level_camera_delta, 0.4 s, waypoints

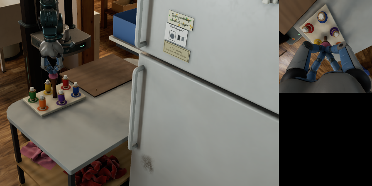R -359 818 1437, 0 100 0, -58 0 -82, 7, tips 0 -15 153, 11 0 152, 0 12 153, -11 0 152. Camera 988, 4 54 84, 100 -7 0

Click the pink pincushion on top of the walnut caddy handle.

R500509500500500500517t500493504i511500506m500510505r489500505
